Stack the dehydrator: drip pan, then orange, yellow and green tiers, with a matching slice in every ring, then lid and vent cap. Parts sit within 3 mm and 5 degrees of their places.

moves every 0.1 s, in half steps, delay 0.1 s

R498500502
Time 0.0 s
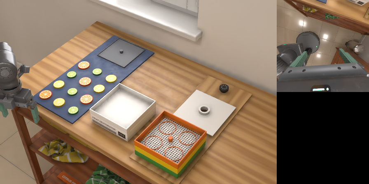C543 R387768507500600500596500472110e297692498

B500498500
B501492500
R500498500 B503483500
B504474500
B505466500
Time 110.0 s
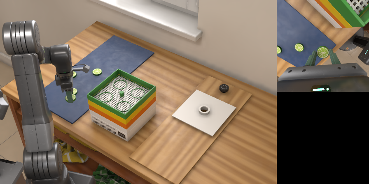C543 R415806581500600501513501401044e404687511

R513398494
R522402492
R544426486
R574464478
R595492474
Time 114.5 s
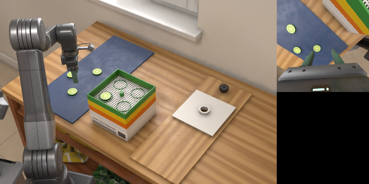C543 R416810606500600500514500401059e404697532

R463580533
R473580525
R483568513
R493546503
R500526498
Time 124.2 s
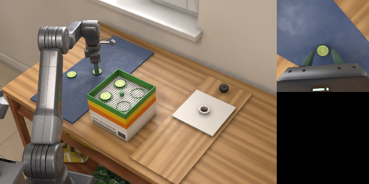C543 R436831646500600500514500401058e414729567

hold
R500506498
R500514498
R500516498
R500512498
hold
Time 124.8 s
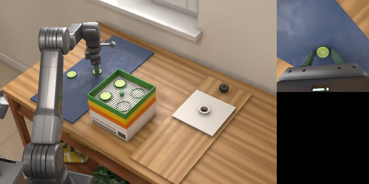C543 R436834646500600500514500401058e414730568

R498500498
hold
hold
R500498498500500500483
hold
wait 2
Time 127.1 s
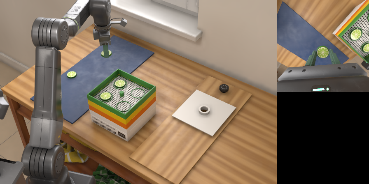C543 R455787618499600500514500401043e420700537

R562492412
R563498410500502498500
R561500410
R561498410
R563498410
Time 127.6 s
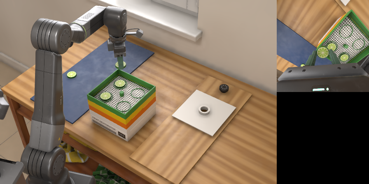C543 R472786594500600501513501401043e425693522

R563500410
R558508416
R544538433
R529568455
R515572476
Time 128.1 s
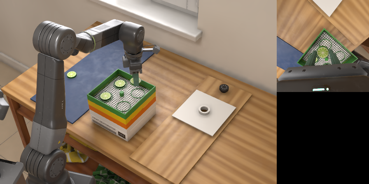C543 R486794575500600501513501401043e430691515

R504556493
R498534498
R498516500
hold
hold
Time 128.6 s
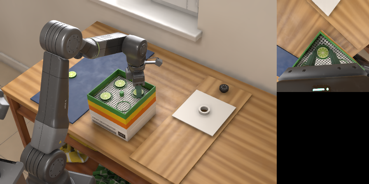C543 R487803574500600500513500401043e432693519

hold
hold
hold
R496500499
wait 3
R498498498500500500515
hold
hold
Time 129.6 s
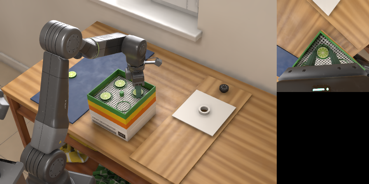C543 R487803574500600500513500401043e432693519

hold
hold
hold
R498488500
R498470500
R489446504
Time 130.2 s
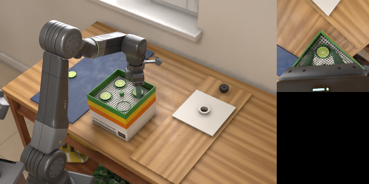C543 R487800574500600500513500401059e432693517

R476424516
R457432532
R435464552
R420490564
R415498569
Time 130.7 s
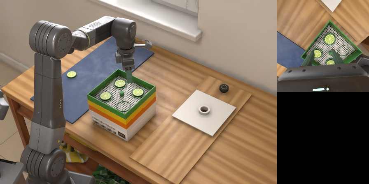C543 R473788585500600500513500401059e424691516

R415500567
R415500567
R418498565
R417498567
R418506565
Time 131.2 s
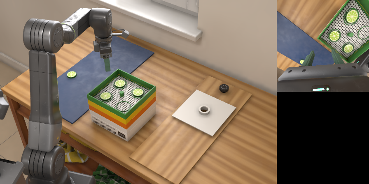C543 R450788604501600500513500401059e417694526

R420518562
R425532559
R429548557
R432558554
R432562554
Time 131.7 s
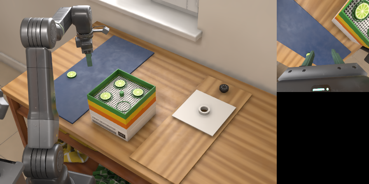C543 R430798621501600500513500401059e410701539

R434560554
R435560552
R435560552
R432562554
R442566548
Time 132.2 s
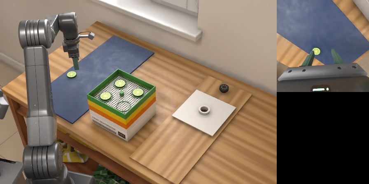C543 R410818638501600500513500401059e401714555

R454570536
R471564521
R488548508
R500526500
R503510496
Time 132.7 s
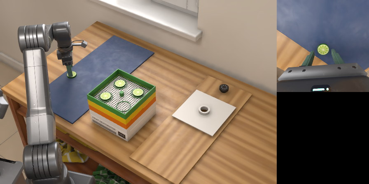C543 R405831643500600500513500401059e397724563

R503500496500498500500
hold
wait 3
R503498496
hold
hold
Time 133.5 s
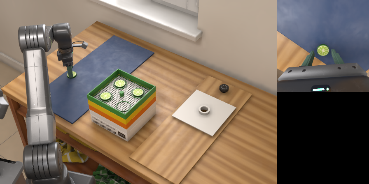C543 R405831642500600500514500401059e397724563

R502498498
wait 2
R500506498
R500512498
R500514498
R500510498
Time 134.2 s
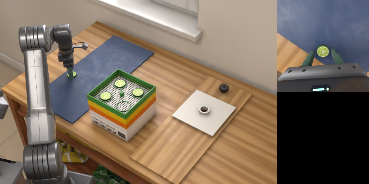C543 R405834643500600500514500401059e397725564

R500506498
hold
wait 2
R501498496500500500483
hold
hold
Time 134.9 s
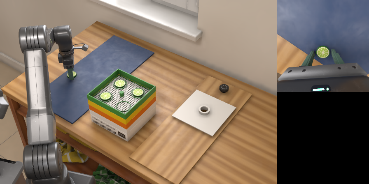C543 R405834642501600500514500401046e397726564

hold
hold
hold
R502486498
R502468498
R511444488
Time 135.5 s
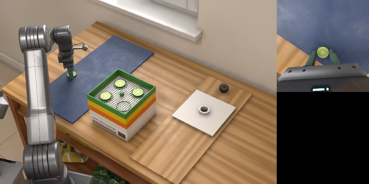C543 R405833642501600500514500401044e397724563

R525424468
R539418449
R549424436
R552432431
R555434429
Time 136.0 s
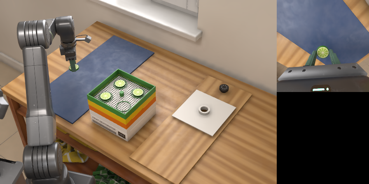C543 R416812629500600500514500401044e403708548

R555432427
R555432427
R555432429
R555434429
R555440427
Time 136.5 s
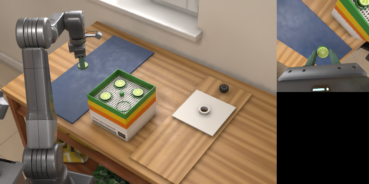C543 R429795612500600500514500401044e410695528

R558450424
R561466420
R564484415500502502500
R566494413
R568498414
